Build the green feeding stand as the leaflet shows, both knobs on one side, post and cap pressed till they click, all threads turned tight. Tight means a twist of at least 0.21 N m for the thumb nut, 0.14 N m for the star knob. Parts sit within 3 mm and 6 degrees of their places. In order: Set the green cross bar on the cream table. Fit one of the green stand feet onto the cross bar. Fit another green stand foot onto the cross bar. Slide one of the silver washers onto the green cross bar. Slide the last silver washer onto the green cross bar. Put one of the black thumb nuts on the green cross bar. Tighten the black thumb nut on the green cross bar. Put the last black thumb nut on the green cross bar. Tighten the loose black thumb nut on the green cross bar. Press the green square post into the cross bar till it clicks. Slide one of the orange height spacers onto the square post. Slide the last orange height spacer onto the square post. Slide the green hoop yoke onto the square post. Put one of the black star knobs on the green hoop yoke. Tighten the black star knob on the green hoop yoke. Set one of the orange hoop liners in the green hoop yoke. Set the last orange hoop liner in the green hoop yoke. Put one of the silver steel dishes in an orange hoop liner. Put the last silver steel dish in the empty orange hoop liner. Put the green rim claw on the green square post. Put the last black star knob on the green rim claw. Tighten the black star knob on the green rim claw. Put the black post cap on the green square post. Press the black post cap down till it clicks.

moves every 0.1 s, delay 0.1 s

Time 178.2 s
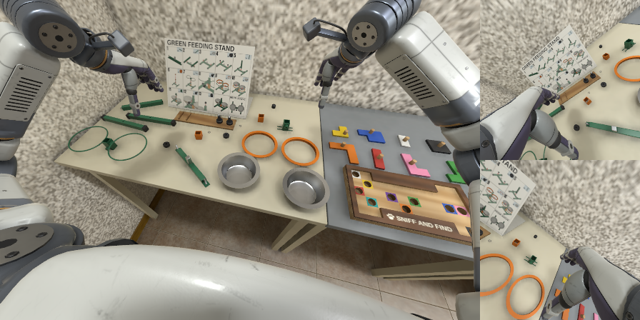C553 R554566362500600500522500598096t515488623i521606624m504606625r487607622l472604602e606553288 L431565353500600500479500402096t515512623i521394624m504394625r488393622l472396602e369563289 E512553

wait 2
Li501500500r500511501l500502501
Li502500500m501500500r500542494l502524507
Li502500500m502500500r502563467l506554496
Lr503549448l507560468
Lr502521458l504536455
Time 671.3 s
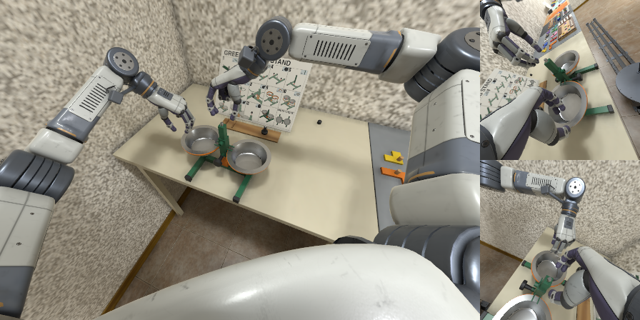C552 R484573353490598483409498542043t515518624i524576625m507576625r490540566l479539559e588530323 L443594359500600500400500503030t515476625i524430625m507430625r490460566l479461560e395566289 E484552

R521505522504499498500t500505500i500495500m500496500
R528515530504499498500t500504500i500496500m500496500e512509495
R531522534503499498500t500504500i500498500m500498500e510510496
R531525534503499498500t500502500i500499500m500498500
R530527533503499498500t500505499i500497500m500498500
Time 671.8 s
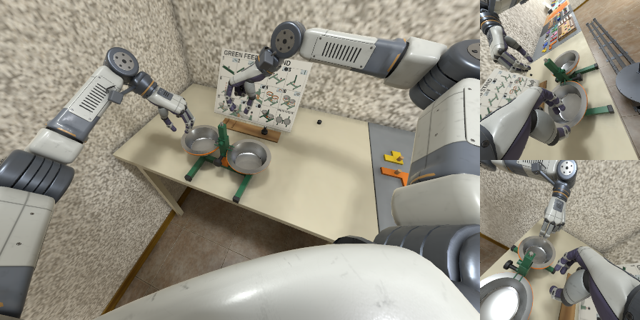C552 R498581368494599489409499541031t515524624i524570625m507570625r490540566l479539559e593535322 L443594359500600500400500503030t515476625i524430625m507430625r490460566l479461560e395566289 E484552

R530528533503499498500t500499500i500499500m500499500
R529529532503499499500t500499500
R529531531503500499500i500501500
R529533530503500498500e499514502
R527534529503499498500e496512503
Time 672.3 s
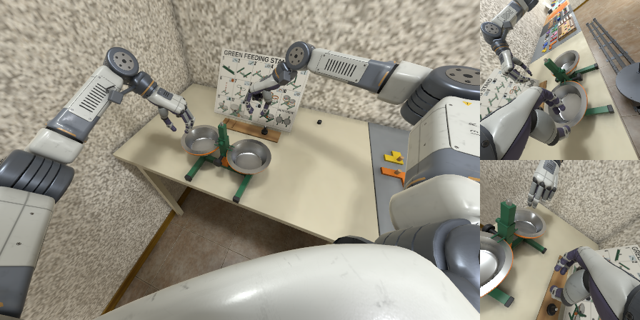C552 R514598386497600494408499539030t515525624i524569625m507569625r490540566l479539559e594545322 L443595359500600500400500503030t515476625i524430625m507430625r490460566l479461560e395566289 E484552

R524536527503499498500
R522538524504499498500
R515533517504499498500
R509525509
R503513503502500499500
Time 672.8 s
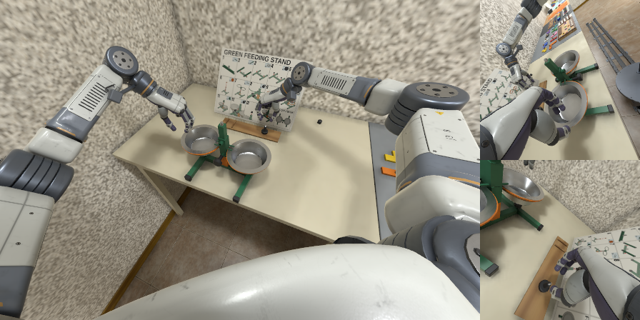C552 R525615397500600499407500538030t515525624i524569625m507569625r490540566l479539559e591552324 L443594359500600500400500503030t515476625i524430625m507430625r490460566l479461560e395566289 E484552

hold
hold
hold
hold
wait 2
R500510500
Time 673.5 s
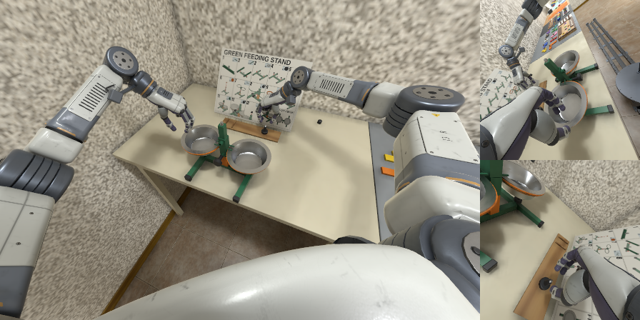C552 R525616397500600500407500538030t515525624i524569625m507569625r490540566l479539559e591553324 L443594359500600500400500503030t515476625i524430625m507430625r490460566l479461560e395566289 E484552

R500520501
R500524501
R500520501e495507503
R500517500499500500500e495505502
R499513500
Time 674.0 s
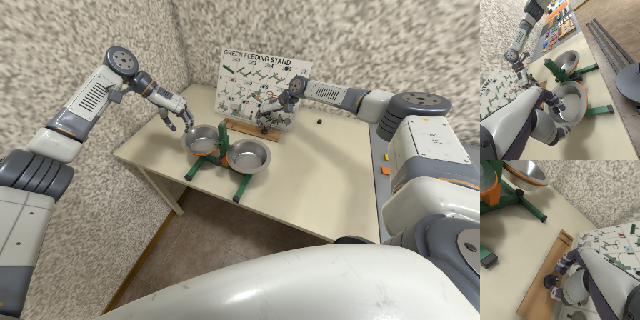C552 R525626398500600500407500538030t515525624i524569625m507569625r490540566l479539559e589557324 L443594359500600500400500503030t515476625i524430625m507430625r490460566l479461560e395566289 E484552

R500509500
hold
hold
Rt500504500i500495500m500496500
hold
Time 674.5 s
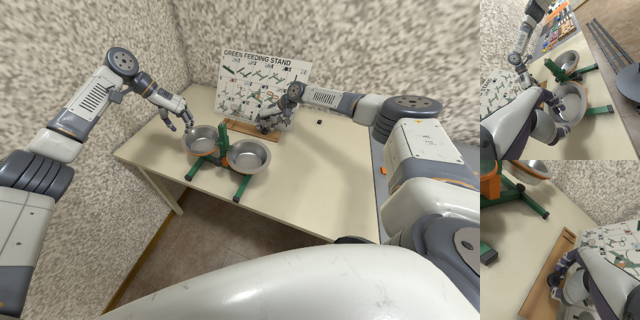C552 R525629398500600499407500538028t515525624i524568625m507568625r490540566l479539559e588559325 L443594359500600500400500503030t515476625i524430625m507430625r490460566l479461560e395566289 E484552

Rt500504500i500495500m500496500
Rt500504500i500495500m500496500
Ri500495500m500496500
Rt500503500i500495500m500496500
Rt500504500i500494500m500496500
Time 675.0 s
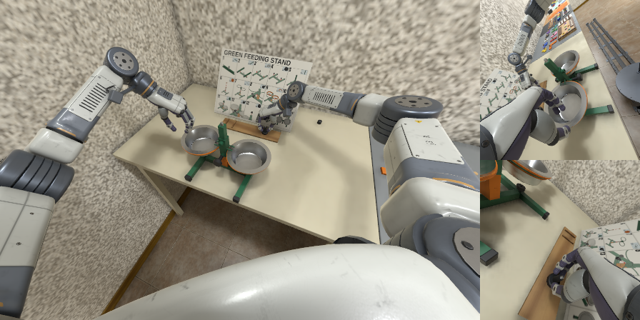C552 R525629398500600499407500538015t515531624i524559626m507562625r490540566l479539559e589559325 L443594359500600500400500503030t515476625i524430625m507430625r490460566l479461560e395566289 E484552

Ri500494500m500498500
Rt500499500i500494500m500501500
Rt500504499i499498499m500498499
Rt500508498i499496498m500497499r500500498l500500499
Rr500500497l500500497
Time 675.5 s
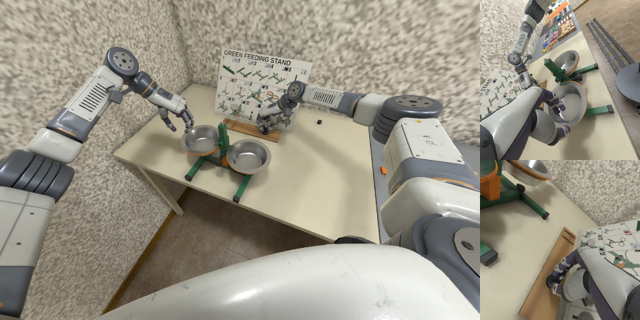C552 R525629398500600499407500538011t515532624i524556626m507559625r490540565l479539559e589559325 L443594359500600500400500503030t515476625i524430625m507430625r490460566l479461560e395566289 E484552

Rm500498499r500500497
R500500500t501507498m500498499r500500497l501500498
R500498500r500500497l501501498
R500491500l500501498
R499482500r500501498l500500498
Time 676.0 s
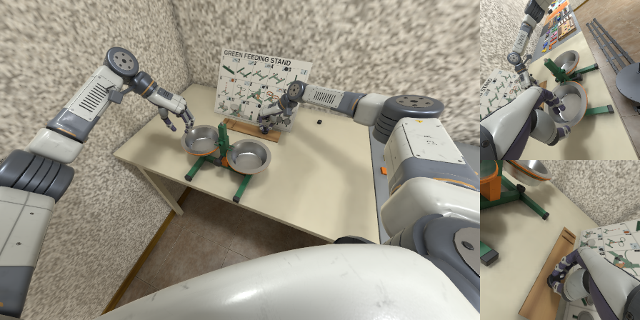C552 R525627397500600499407500538007t514535624i524556626m507557624r490540561l479540555e589558324 L443594359500600500400500503030t515476625i524430625m507430625r490460566l479461560e395566289 E484552

R499477500t502506498i499495498r500501498l500501498
R500479500t502507498m499498500
R500487500r500501498l500501498
hold
hold
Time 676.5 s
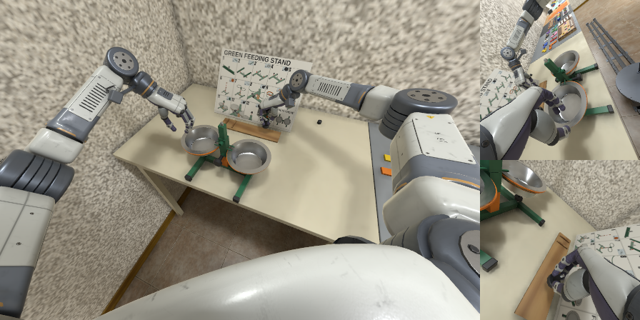C552 R524619397500600499407500538006t514535624i524555625m506556624r490541558l478541552e590555324 L443594359500600500400500503030t515476625i524430625m507430625r490460566l479461560e395566289 E484552

Rr499501499
hold
hold
R500498501497502501500 L499498500498498497500t500509500i500491500m500491500
R499495501494505502500 L498495501497496494500
R496491500491509502500 L496492501495493491500
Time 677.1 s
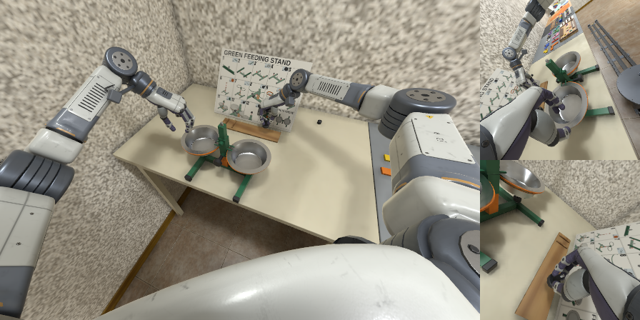C552 R524618398499600495409501541006t514535624i524555625m506556624r490542557l478541552e590555324 L443593359504600498400504500044t515482625i524423625m507423625r490460566l479461560e395566289 E484552

R493488499488511503500e493492504 L494489501494491488500
R490485498486512503500e490491506 L491486500494490487500
R487482497486512503500t501507498r500501499e490492506 L490484500494490487500
R485480496486512503500e490491506 L489482501493489486500
R482479495487512504500e491490506 L488481501493489486500
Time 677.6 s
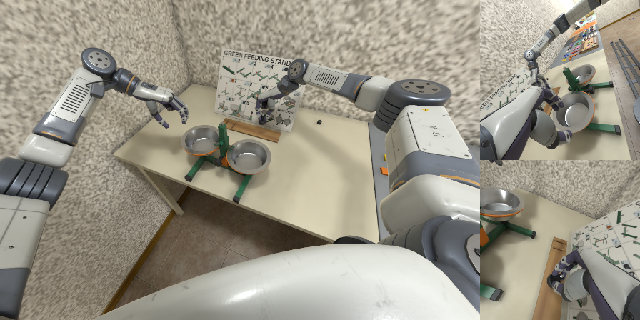C552 R518610395489595472420509559006t514535624i524555625m506556624r490543556l478542552e585550327 L439585359529595489406527479048t515484625i524421625m507421625r490460566l479461560e392568286 E484552

R479476495487512504500 L487479500494490487500
R477474493487512503500 L486478499494491487500
R474472492486512503500 L484477499493490487500
R473472491486512503500 L484477500493490487500
R471471490486512504500 L483476500494490487500e489500490
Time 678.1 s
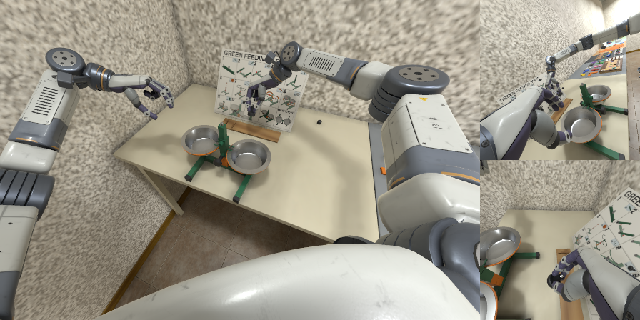C552 R504595391475584453434521572006t514535624i524555625m506556624r490543556l478542552e580544329 L432572359554583486421545458048t515484625i524421625m507421625r490460566l479461560e387570282 E484552

R470470490486512504500 L483476499494490487500e488501489
R468469489487512503500 L483475499493490486500e489502489
R467469489487512503500 L483476499493490486500
R466468488486512504500e488485502 L482476499494490487500
R466468488486512504500e487484502 L483476499494490487500
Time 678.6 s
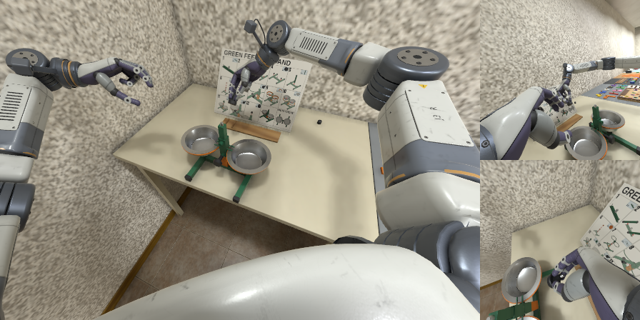C552 R486577384457568441450537578006t514535624i524555625m506556624r490543556l478542552e574537331 L424558359575565489444555439048t515484625i524421625m507421625r490460566l479461560e381571276 E484552

R466469488486512503500e485484502 L483476499493490487500
R465469488486512503500t501507499m500498499e485485501 L483478499493490486500
R464469487487512504500e485484501 L484479499494490486500
R464470487487512504500e486486500 L484479499494490487500
R466471487486513503500e485487500 L486481498493490487500
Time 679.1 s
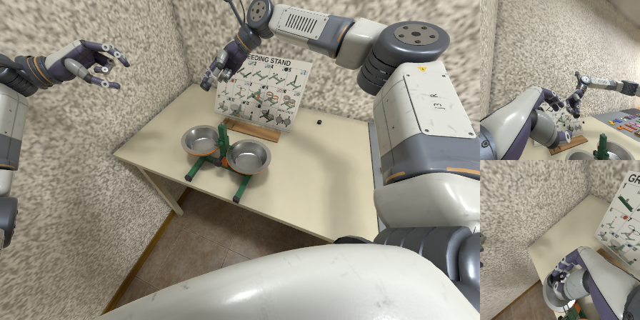C552 R466560377439549438465554577005t514535624i524555625m506556624r490543556l478542552e566528332 L415545358590543499472558423048t515484625i524421625m507421625r490460566l479461560e376573269 E484552

R467472488486513504500e486486499 L487482498493490486500
R466473487486512504500 L488485498494490486500
R467474488486512504500 L489486498494490487500
R469477488486512503500e486494500 L491489499493490487500
R470478488487512503500e487495500 L493490499493490486500
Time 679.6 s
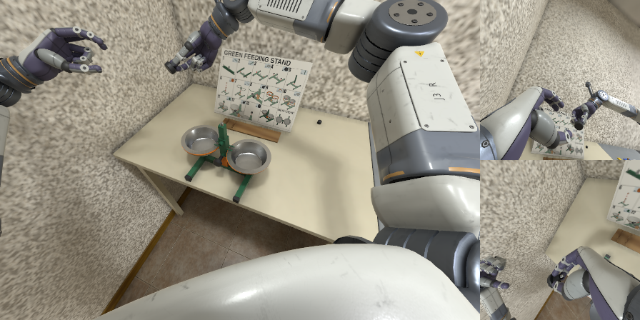C552 R447544370422528444478571567005t514535624i524555625m506556624r490543556l478542552e557522331 L409536358597519513501551414048t515484625i524421625m507421625r490460566l479461560e371578260 E484552

R472481489487512504500e488493499 L495493498494490487500
R474483490486512504500 L496495498494490488500
R476485490486512503500e489496499 L497497498495492489500
R478487491486512503500e491497499 L499499499497494492500
R480492492486512504500 L500501500498497496500
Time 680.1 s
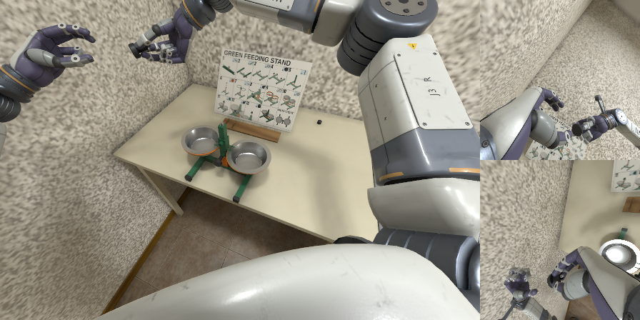C552 R433534365410511458486585550005t514535624i524555625m506556624r490543556l478541552e551519331 L407532358596501527525539412048t515484625i524421625m507421625r490460566l479461560e368581251 E484552

R483494493487512504500
R488497495490510503500
R493498496492507502500
R497499499
R499500500499501500500
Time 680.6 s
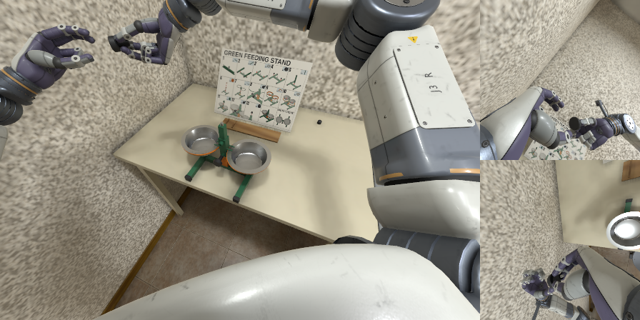C552 R427532363404500472489592537005t514535624i524555625m506556624r490543556l478542552e549516330 L407533358596500528526538411048t515484625i524421625m507421625r490460566l479461560e368581250 E484552

hold
hold
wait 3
L505500501500498500500
L510500502500496500500
L514500502500494500500
